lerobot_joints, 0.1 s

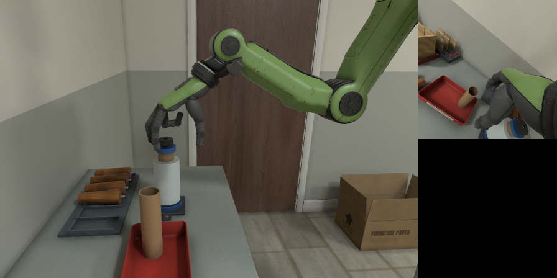R joints 23 -2 97 -83 -3, 592 -134 1057, 0 0 -100, 100 6 0, 76, tips 15 1 125, 24 92 125, 7 92 125, -10 40 66. Torso joints 896. Camera 599 451 1251, -12 -95 -30, -99 12 1
{"j1.pos": 22.7, "j2.pos": -2.4, "j3.pos": 96.9, "j4.pos": -82.9, "j5.pos": -3.4, "grip.pos": 79, "thumb_x.pos": 15.0, "thumb_y.pos": 1.5, "thumb_z.pos": 124.5, "index_x.pos": 24.1, "index_y.pos": 91.6, "index_z.pos": 125.5, "middle_x.pos": 6.6, "middle_y.pos": 92.3, "middle_z.pos": 125.3, "ring_x.pos": -10.4, "ring_y.pos": 40.3, "ring_z.pos": 65.6, "t1.pos": 896.4}

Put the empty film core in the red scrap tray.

{"done": true}
